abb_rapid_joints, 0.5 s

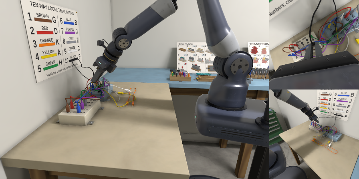R joints -17 35 90 -31 21 44, 622 132 153, 62 0 -79, -2 -100 -1, 11. Torso joints 534. Base. Camera 193 771 349, 33 -89 -32, -94 -35 -1
MoveAbsJ [-17.4,35.0,89.6,-30.9,21.5,44.5], vmax, fine, tool0;
g_MoveTo 10.8;
Set_torso [534.5];
Set_base [0.0,0.0,0.0];

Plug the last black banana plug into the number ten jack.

MoveAbsJ [-17.4,41.7,91.8,-48.9,14.3,63.3], vmax, fine, tool0;
g_MoveTo 0.0;
Set_base [-0.1,0.0,0.0];
